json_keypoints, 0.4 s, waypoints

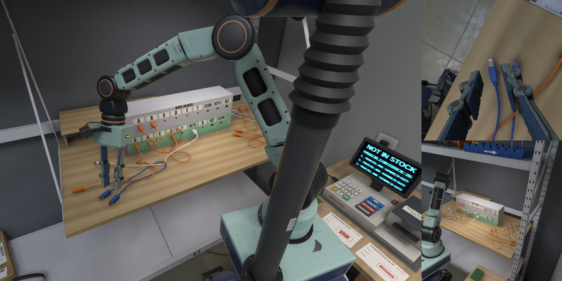R 296 448 78, -28 20 -94, 60 80 0, 30. Camera -280 349 583, 78 -29 -56, -33 -94 4
{"arm": {"points": [329.9, 423.4, 190.6, 281.4, 427.8, 78.1, 311.3, 467.8, 77.9]}}

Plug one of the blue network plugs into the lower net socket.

{"arm": {"points": [330.2, 415.9, 136.0, 281.9, 423.0, 23.6, 314.1, 461.2, 23.3]}}
